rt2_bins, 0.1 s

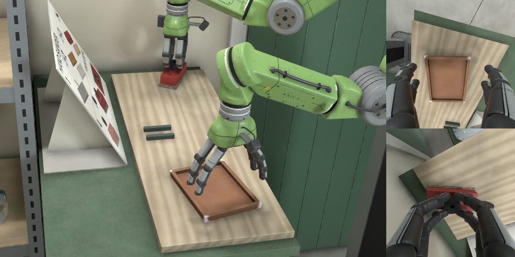R 454 -416 74, 0 1 -100, 40 92 0, 6, tips 19 -8 146, 18 14 146, -18 17 146, -18 -11 146. L 478 197 104, 0 0 -100, 98 20 0, 126, tips 18 74 147, 18 -74 147, -18 -74 147, -18 74 147. Base. Camera 849 1220 870, -23 -82 -52, -97 24 6

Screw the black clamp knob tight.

0 127 128 128 128 128 86 255 128 128 128 128 128 128 128 128 128 128 128 128 128 128 128 128 128 128 0 128 128 128 128 128 128 128 128 128 128 128 128 128 128 128
